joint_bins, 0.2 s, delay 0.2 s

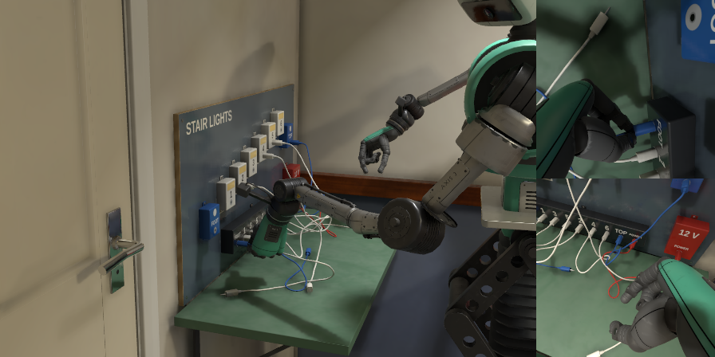R joints 39 108 -68 103 149 -35 -29, 355 -448 1000, -8 51 -86, 100 -1 -10, 15, tips 15 26 124, 15 68 126, 6 44 74, -10 40 66, -21 39 60. L joints 33 2 -37 71 18 -64 151, 586 -44 877, 56 -72 -42, 1 -50 87, 0, tips 13 -40 124, 16 -55 127, 6 -43 64, -10 -41 57, -22 -41 52. Torso joints 355. Base. Camera 103 1349 1389, 29 -93 -23, -95 -30 1

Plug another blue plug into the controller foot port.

128 128 128 128 128 128 128 40 128 128 128 128 128 128 128 128 128 128 128 128 128 128 128 124 129 127 133 126 127 130 0 128 129 129 127 128 129 128 128 128 128 128 128 128 128 128 128 128 128 128
